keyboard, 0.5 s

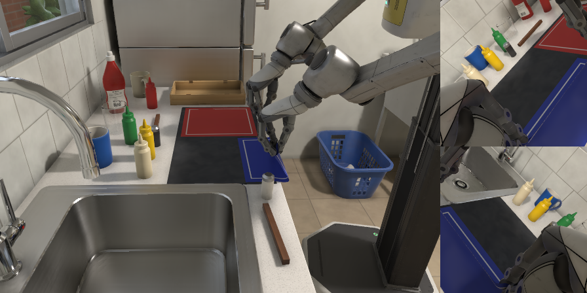R 128 392 947, 3 100 1, -93 3 -37, 0, tips 17 43 135, 26 56 136, 7 55 137, -11 51 132. L 136 393 729, 2 100 0, 95 -2 -31, 0, tips 17 -41 136, 25 -52 135, 6 -53 136, -11 -52 131. Base. Camera 1400, 0 47 88, 100 0 0

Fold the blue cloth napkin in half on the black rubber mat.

R> a41 f43 i5 l12 L> a39 f43 s3 k5 l13
